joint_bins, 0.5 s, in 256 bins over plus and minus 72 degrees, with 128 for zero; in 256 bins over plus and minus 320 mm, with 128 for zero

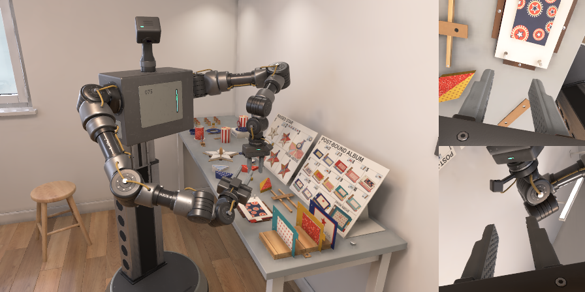R joints 52 14 -61 59 -40 65 49, 541 48 248, -25 90 34, -91 -35 24, 32. L joints 103 35 -120 122 -65 -2 -36, 438 250 156, 0 0 -100, -49 -87 0, 40. Torso joints 794. Base. Camera 1195 -789 731, -64 69 -34, 73 69 1

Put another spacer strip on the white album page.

127 129 129 130 128 127 128 75 128 128 128 129 128 128 129 93 128 114 128 123
